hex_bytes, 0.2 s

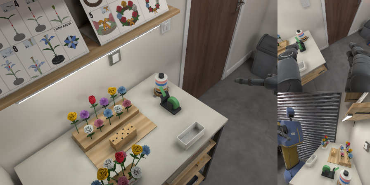R 516 797 825, -28 56 78, 96 19 21, 152, tips 0 -92 177, 15 90 178, -15 90 178. Base. Camera 1156, -4 72 70, 100 6 0

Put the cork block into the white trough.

71981284D89673D8FB000800800800800800800800800800800800800
